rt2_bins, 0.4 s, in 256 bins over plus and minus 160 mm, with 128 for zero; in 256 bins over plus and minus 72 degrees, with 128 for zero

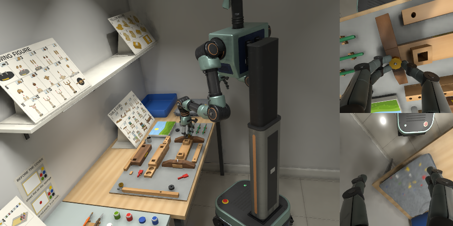R 433 -238 162, 0 0 -100, 0 100 0, 126, tips 0 -75 146, 12 74 147, -12 74 147. L 275 279 63, 0 0 -100, -29 96 0, 18, tips 0 18 145, 12 -18 146, -12 -17 146. Base. Camera -980 1276 992, 74 -52 -42, -62 -77 -15

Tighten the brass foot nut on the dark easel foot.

0 128 128 128 128 128 128 0 128 128 128 128 128 128 128 128 128 129 128 128 128 128 50 251 128 125 127 128 131 127 128 131 127 128 128 128
